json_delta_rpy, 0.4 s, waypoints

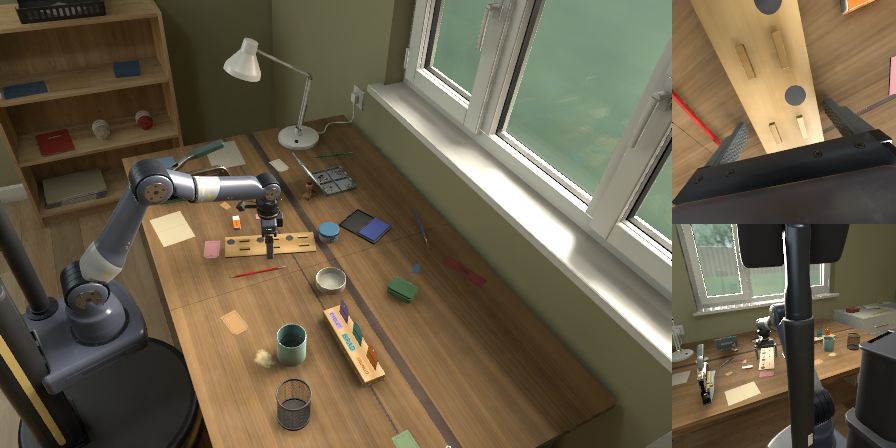R 598 -92 763, -1 -1 -100, 49 87 -1, 110. Base. Camera -30 -1145 1929, 49 57 -66, 79 -62 5

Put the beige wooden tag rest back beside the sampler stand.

{"arm": {"position": {"x": -0.5, "y": 0.5, "z": 0.3}, "rotation": {"roll": 0.0, "pitch": 0.1, "yaw": 0.3}, "grip": 0.60}, "base": {"forward": 0.0, "left": 0.1, "turn_left": 0.0}}
